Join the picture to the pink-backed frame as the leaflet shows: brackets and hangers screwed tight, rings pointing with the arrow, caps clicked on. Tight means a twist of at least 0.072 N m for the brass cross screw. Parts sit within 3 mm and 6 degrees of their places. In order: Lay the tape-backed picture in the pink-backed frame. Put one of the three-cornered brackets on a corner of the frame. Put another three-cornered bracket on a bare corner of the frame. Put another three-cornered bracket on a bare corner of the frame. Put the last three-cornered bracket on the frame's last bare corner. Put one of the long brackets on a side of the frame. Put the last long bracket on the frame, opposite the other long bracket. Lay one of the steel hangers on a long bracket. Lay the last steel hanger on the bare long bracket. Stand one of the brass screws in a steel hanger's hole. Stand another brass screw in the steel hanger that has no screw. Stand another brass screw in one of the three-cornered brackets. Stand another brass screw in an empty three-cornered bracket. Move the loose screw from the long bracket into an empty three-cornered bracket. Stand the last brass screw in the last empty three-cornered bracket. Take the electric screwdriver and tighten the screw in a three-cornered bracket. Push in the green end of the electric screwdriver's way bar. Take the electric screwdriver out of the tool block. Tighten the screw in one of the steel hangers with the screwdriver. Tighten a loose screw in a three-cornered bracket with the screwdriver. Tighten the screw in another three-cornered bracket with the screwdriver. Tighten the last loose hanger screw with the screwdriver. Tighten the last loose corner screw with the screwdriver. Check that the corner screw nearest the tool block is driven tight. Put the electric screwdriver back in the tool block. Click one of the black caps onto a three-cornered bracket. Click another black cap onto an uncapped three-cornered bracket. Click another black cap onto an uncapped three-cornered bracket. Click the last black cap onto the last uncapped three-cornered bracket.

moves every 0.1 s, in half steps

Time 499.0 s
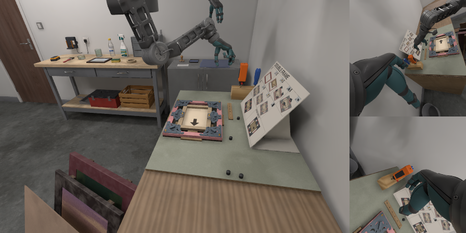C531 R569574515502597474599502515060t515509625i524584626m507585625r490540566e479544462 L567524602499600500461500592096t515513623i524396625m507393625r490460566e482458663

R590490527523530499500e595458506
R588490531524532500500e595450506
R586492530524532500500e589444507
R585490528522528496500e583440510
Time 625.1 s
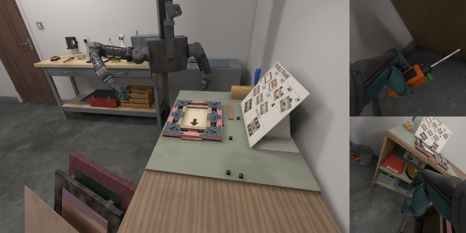C531 R406637535500600500593500463016t517525607i517569608m507543574r490540566e344564619 L556769638500600501414499550036t515481625i523430626m506430625r490457555e576649687

R500456500e500456500 L500454500e502454501
R502456501e500456500 L501454498e502456501
R500458500e500456500 L501456498e502456501
R500458500e500458500 L500458500e500458500
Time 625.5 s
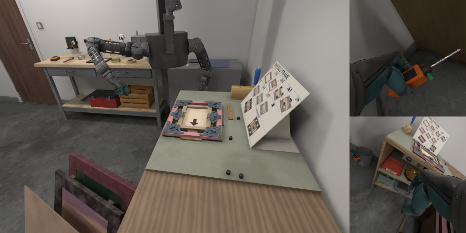C531 R406628536500600500593500463016t517525607i517569608m507543574r490540566e344555619 L556760637500600501414499550036t515481625i523430626m506430625r490457555e576640687

R500458500e500458500 L500458500e500458500
R500460500e500458500 L500458500e500458500
R500458500e500458500 L502454501e502456501
R501458498e500458500 L500454500e502456501
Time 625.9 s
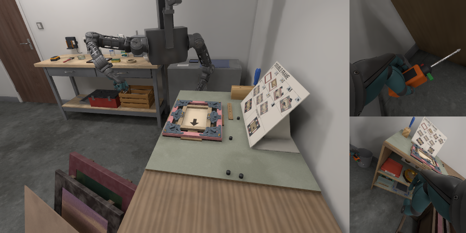C531 R405619536500600500593500463016t517525607i517569608m507543574r490540566e344546619 L556751638500600501414499550036t515481625i523430626m506430625r490457555e575632687

R500456500e500458500 L500454500e502456501
R500458500e500458500 L500458500e500458500
R500456500e500456500 L500456500e502456501
R502458501e500458500 L500456500e502456501
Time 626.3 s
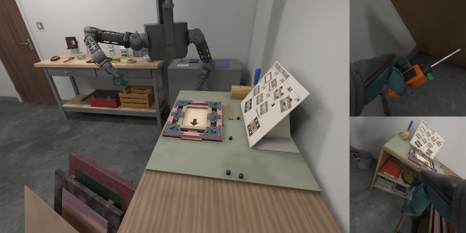C531 R406610535500600500593500463016t517525607i517569608m507543574r490540566e344538619 L556742638500600501414499550036t515481625i523430626m506430625r490457555e575623687

R500458500e500458500 L501454498e502456501
R500460500e500458500 L503456499e500456500
R500456500e500456500 L500456500e500456500
R501456498e500456500 L500456500e500456500
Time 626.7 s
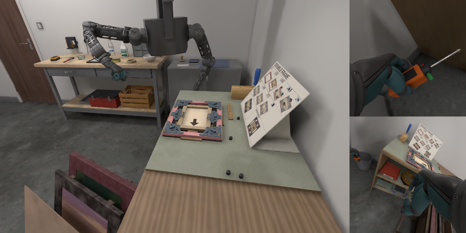C531 R406601536500600500593500463016t517525607i517569608m507543574r490540566e344529619 L556733638500600501414499550036t515481625i523430626m506430625r490457555e575614687

R500456500e500456500 L500454500e502456501
R500456500e500456500 L500454500e502456501
R500456500e500456500 L500454500e502456501
R500458500e500458500 L500456500e502456501
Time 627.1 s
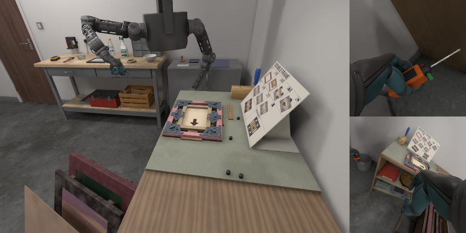C531 R406592535500600500593500463016t517525607i517569608m507543574r490540566e344520619 L556724638500600501414499550036t515481625i523430626m506430625r490457555e576605687

R500460500e500458500 L501458498e500458500
R500466500e499460497 L502464501e497460498
R500472500e499462497 L500470500e495464494
R500480500e499474497 L500478500e496476495
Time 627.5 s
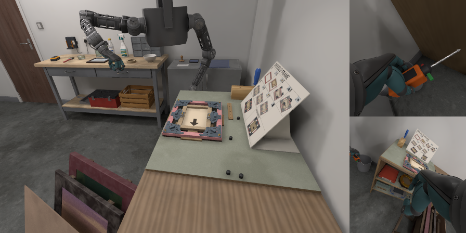C531 R406585536500600500593500463016t517525607i517569608m507543574r490540566e344511618 L556717638500600501414499550036t514481625i523430626m506430625r490457555e575597686

R500486500e500484500 L501484498e498486499
hold
hold
hold
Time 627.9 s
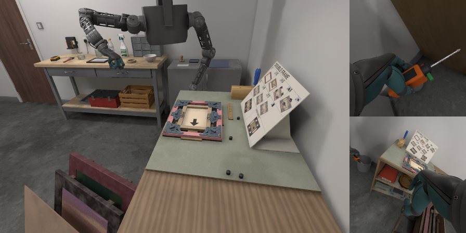C531 R405583536500600500593500463016t517525607i517569608m507543574r490540566e344509618 L556715638500600501414499550036t515481625i523430626m506430625r490457555e574595686

hold
hold
R501496498 L500496500
R501488498e500490500 L500486500e502488501
R500476500e500474500 L500474500e502474501
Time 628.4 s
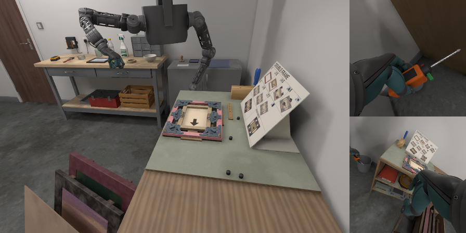C531 R406581535500600500593500463016t517525607i517569608m507543574r490540566e344509618 L556713638500600501414499550036t514481625i523430626m506430625r490457555e575594686

R500462500e500460500 L500460500e502460501
R500452500e501456503 L500450500e505454503
R500446500e501456503 L500444500e508450506
R502448501e501456503 L503446499e507452504
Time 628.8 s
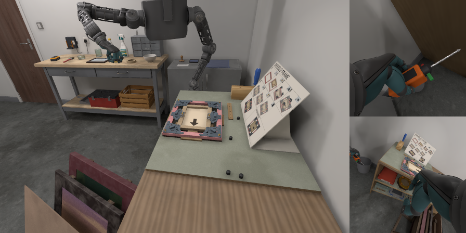C531 R406571535500600500593500463016t517525607i517569608m507543574r490540566e344500618 L556703638500600501414499550036t514481625i523430626m506430625r490457555e575585687

R502454501e500456500 L501452498e503454502
R500458500e500456500 L500456500e500456500
R500458500e500456500 L498456499e500456500
R500458500e500458500 L500456500e500456500
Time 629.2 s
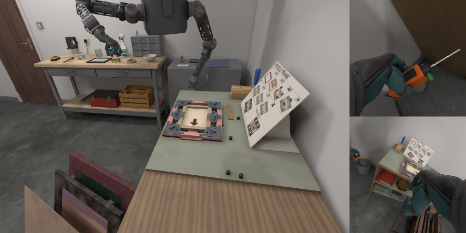C531 R406562536500600500593500463016t517525607i517569608m507543574r490540566e344491619 L556694638500600501414499550036t514481625i523430626m506430625r490457555e576576687

R500458500e500458500 L500456500e500456500
R500458500e500456500 L500456500e500456500
R500454500e500456500 L500454500e502456501
R500456500e500456500 L500456500e502456501
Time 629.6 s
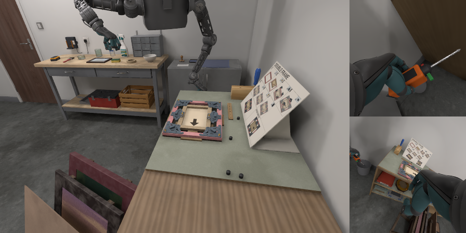C531 R406553536500600500593500463016t517525607i517569608m507543574r490540566e344482619 L556685637500600501414499550036t515481625i523430626m506430625r490457555e575567687

R501464498e499458497 L500462500e497460498
R500478500e501466496 L500474500e493468496
R500490500
hold
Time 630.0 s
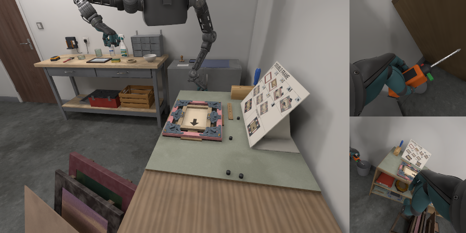C531 R406549535500600500593500463016t517525607i517569608m507543574r490540566e344475618 L556681637500600501414499550036t514481625i523430626m506430625r490457555e574561686

hold
hold
hold
L504470493499506494500
L509440487499512487500
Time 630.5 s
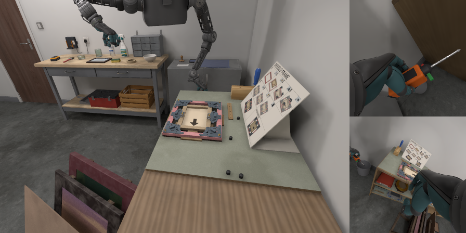C531 R406549536500600500593500463016t517525607i517569608m507543574r490540566e344475618 L556679637501600501414501552036t514481625i523430626m506430625r490457555e575560687

L515412481496518481500
L516400477496522478500
L514394473495524475500e547466510
L512394472496524473500e544468503
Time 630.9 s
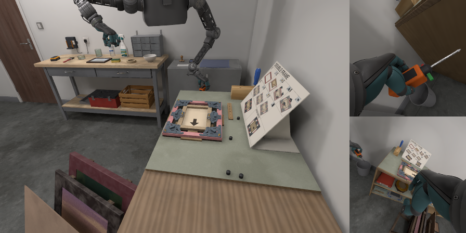C531 R406549536500600500593500463016t517525607i517569608m507543574r490540566e344475618 L560660632516599498424514563036t514481625i523431626m506430625r490457555e584554690

L511394469495524472500t503465489i499519495m500517493e540468501
L510396468495524472500e539470500
L509398465495526472500
L506400463496526473500
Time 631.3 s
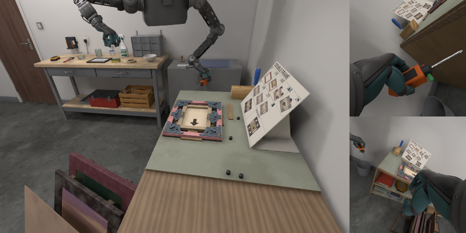C531 R406549536500600500593500463016t517525607i517569608m507543574r490540566e344475618 L562638625534593490441530575036t514481625i525431626m506430625r490457555e593547690

L504402462495526472500
L501406460495526472500
L498410457495526472500
L496412456496526471500t504465488i497518494
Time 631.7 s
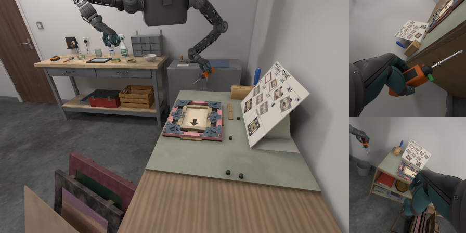C531 R406549536500600500593500463016t517525607i517569608m507543574r490540566e344475618 L563618616549585479463541583036t514481625i525431626m507430625r490457555e598542689

L494416455496526471500
L494420452495526472500
L489424449495526472500e521490476
L485428447495526472500
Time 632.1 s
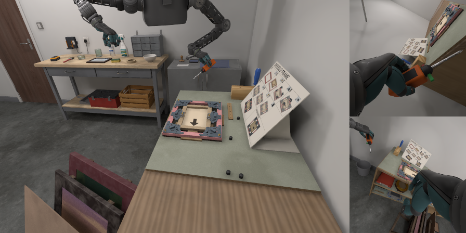C531 R406549536500600500593500463016t517525607i517569608m507543574r490540566e344475618 L562601606560573466489549586036t515482624i524431626m506431625r490457555e603540685

L484432446495526472500
L481436446495528472500
L478440444495528472500
L476444440495526472500t505464489
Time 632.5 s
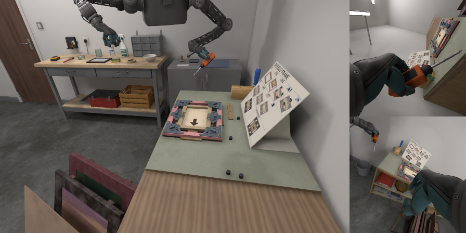C531 R406549536500600500593500463016t517525607i517569608m507543574r490540566e344475618 L558587594565559452516551584036t515482624i524431626m506431625r490457555e605539681

L472446438496526473500
L469450435496526473500
L467454434495526472500
L462458431495528472500
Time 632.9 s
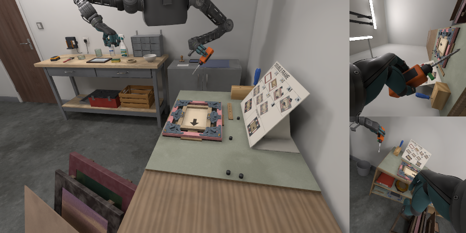C531 R406549536500600500593500463016t517525607i517569608m507543574r490540566e344475618 L552577580565544438541548578036t517482625i524431626m506432625r490457555e606541675

L459462429495528472500
L458466426495526472500
L455470424496526473500e494520448
L452474421497528472500
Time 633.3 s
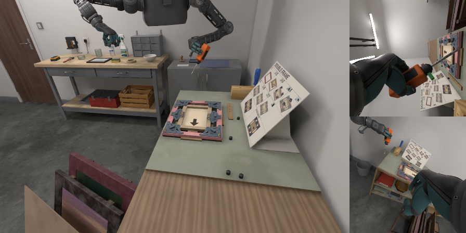C531 R406549536500600500593500463016t517525607i517569608m507543574r490540566e344475618 L543569564560529425564540566036t517482625i524431626m506432624r490457555e604546666

L447478418497528472500t501464489m499515494
L444482416496526473500
L439484415496526473500
L439488415496528473500
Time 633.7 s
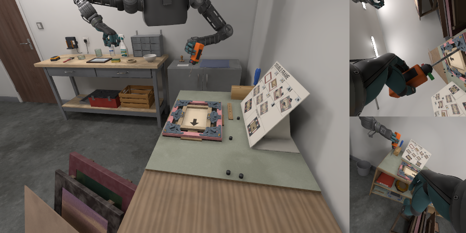C531 R406549536500600500593500463016t517525607i517569608m507543574r490540566e344475618 L531565546549516414582526551036t517482624i524431626m506432625r490457555e600551653

L437494414496526473500e477510419
L436498413497526476500
L434500412497524476500
L436504416497524476500
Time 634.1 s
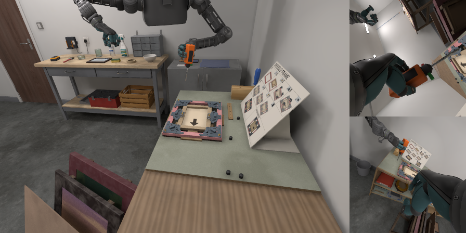C531 R406549536500600500593500463016t517525607i517569608m507543574r490540566e344475618 L517564528534505406593511535036t517482624i524431626m506432625r490457555e594553637

L443504427499520480500
L454504442498516484500
L474502468
L491502489501504498500
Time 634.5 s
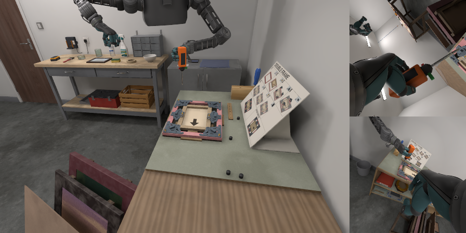C531 R406549535500600500593500463016t517525607i517569608m507543574r490540566e344475618 L507564516524499403597501524036t517482624i524431626m506432625r490457555e588553625

hold
hold
hold
Lt500464488 B502499505
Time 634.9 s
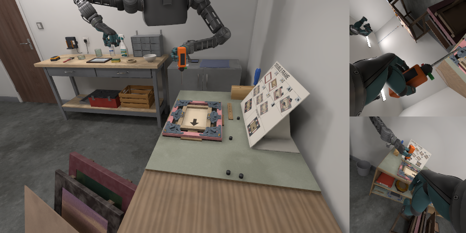C531 R406549536500600500593500463016t517525607i517569608m507543574r490540566e344475618 L507564516523500403597501523036t517482624i524431626m506432625r490457555e589553625

B506497512
B511495522
B515493531
B519490540
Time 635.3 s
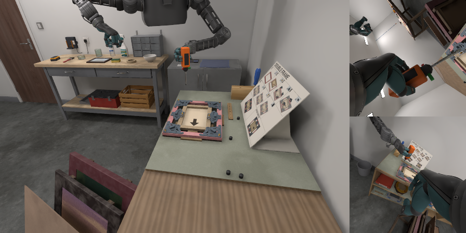C531 R411549527500600500595500468016t517525607i517569608m507543574r490540566e345475606 L514564514529500404596501529036t515482624i524431626m506431625r490457555e589553627

B523487548
B527484556
B530481563
B532478569
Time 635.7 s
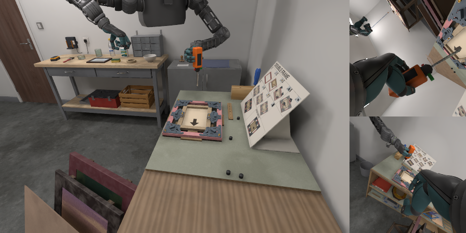C531 R428549506500600501599500483016t517525607i517569608m507543574r490540566e350475573 L531564508543500410590501543036t515482624i524431626m506431625r490457555e588553632

B534474574
B535470578
B536467581
B535464584
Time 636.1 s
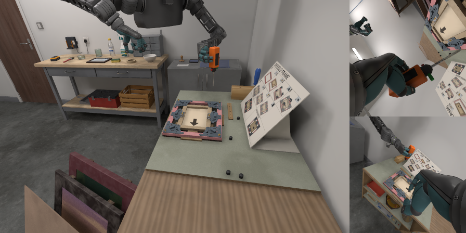C531 R454549480500600501600500505016t517525607i517569608m507543574r490540566e363475528 L554564505562501422578501562036t515482624i524431626m506431625r490457555e583553638

B533460586
B531458586
B528457585
B524456583
